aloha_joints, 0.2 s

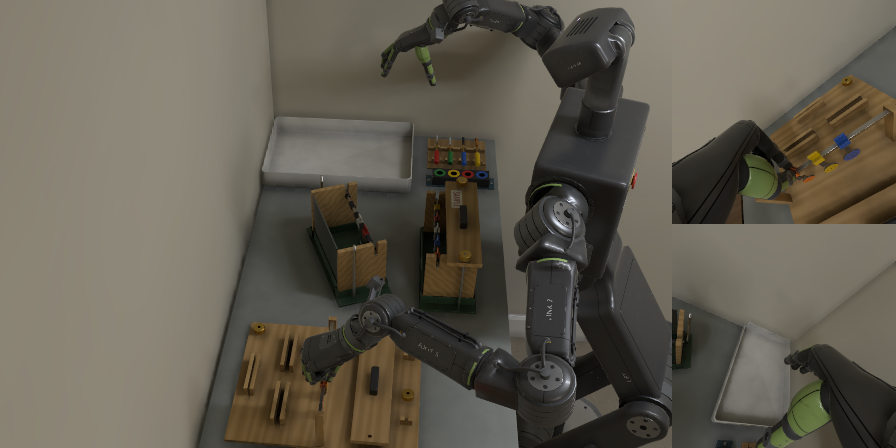R joints 87 58 -58 116 -109 96 -129, 470 -246 329, 0 0 -100, 100 1 0, 96, tips 15 -12 123, 21 106 124, 4 106 125, -13 107 122, -28 104 102. L joints 118 109 -124 121 55 -57 40, 364 485 125, 1 0 -100, -95 -30 -1, 0, tips 15 -39 124, 16 -52 126, 7 -44 71, -9 -40 63, -21 -39 57. Torso joints 448. Base. Camera -61 1376 1390, 30 -68 -67, -92 -40 -1
[2.053, 1.897, -2.170, 2.115, 0.965, -0.995, 0.700, 0.00, 0.015, -0.039, 0.124, 0.016, -0.052, 0.126, 0.007, -0.044, 0.071, -0.009, -0.040, 0.063, -0.021, -0.039, 0.057, 1.527, 1.016, -1.016, 2.031, -1.898, 1.670, -2.249, 1.00, 0.015, -0.012, 0.123, 0.021, 0.106, 0.124, 0.004, 0.106, 0.125, -0.013, 0.107, 0.122, -0.028, 0.104, 0.102, 0.448, 0.000, 0.000, 0.000]

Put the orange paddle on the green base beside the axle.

[2.051, 1.925, -2.087, 2.169, 1.007, -1.075, 0.678, 0.00, 0.016, -0.044, 0.123, 0.017, -0.046, 0.124, 0.007, -0.044, 0.069, -0.010, -0.040, 0.061, -0.021, -0.039, 0.056, 1.527, 1.016, -1.016, 2.032, -1.898, 1.670, -2.249, 1.00, 0.015, -0.012, 0.123, 0.021, 0.106, 0.124, 0.004, 0.106, 0.125, -0.013, 0.107, 0.122, -0.028, 0.104, 0.102, 0.448, 0.000, 0.000, 0.000]
